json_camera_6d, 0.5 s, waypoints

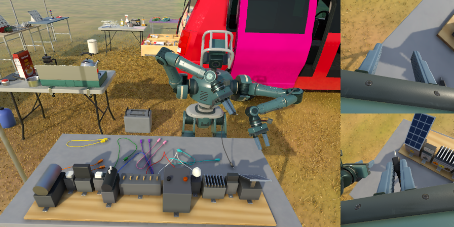R 314 -12 1048, 49 86 -12, -74 34 -58, 12. L 539 187 1189, 30 95 -6, -87 24 -43, 54. Base. Camera 894, 2 -85 -52
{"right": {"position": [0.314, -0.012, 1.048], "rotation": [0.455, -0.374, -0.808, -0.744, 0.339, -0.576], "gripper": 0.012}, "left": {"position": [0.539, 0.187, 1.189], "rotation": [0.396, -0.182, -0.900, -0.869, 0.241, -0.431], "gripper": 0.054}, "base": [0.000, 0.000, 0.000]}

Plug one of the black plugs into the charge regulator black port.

{"right": {"position": [0.213, 0.034, 1.135], "rotation": [0.446, -0.252, -0.859, -0.810, 0.295, -0.507], "gripper": 0.000}, "left": {"position": [0.429, 0.192, 1.191], "rotation": [0.487, -0.215, -0.846, -0.789, 0.306, -0.532], "gripper": 0.090}, "base": [0.000, 0.000, 0.000]}
